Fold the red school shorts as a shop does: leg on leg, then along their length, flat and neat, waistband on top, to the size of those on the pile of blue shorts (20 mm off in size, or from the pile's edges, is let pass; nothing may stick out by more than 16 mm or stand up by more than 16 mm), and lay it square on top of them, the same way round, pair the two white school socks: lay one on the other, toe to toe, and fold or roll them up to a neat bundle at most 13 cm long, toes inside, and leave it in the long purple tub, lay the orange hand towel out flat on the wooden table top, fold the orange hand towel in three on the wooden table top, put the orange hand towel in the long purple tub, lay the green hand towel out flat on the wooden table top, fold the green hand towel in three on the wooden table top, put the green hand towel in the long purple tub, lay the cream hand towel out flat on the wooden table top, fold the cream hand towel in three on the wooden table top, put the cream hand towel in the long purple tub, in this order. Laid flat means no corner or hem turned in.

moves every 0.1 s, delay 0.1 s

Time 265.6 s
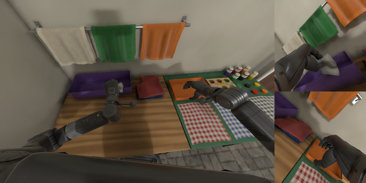C553 R579619337493597525475474593056t515511624i521582625m504582625r487582622l473585609e627591236 L464614352485565574513576436006t515468625i522448626m506446628r487453621l472451609e401614269 E505552

L470499514500489500500
L470500514499488500500
L468500514499487500500
L468500514499487500500e500497505
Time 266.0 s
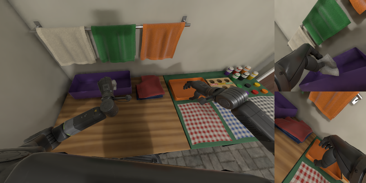C553 R579619337493597525475474593056t515511624i521582625m504582625r487582622l473585609e627591236 L451615357474566571523575438006t515468625i522448626m506446628r487453621l472451609e400613270 E505552

L467500515499486500500e501497507
L465501515500484500500e503498508
L465501515500484500500
L465501515500483500500
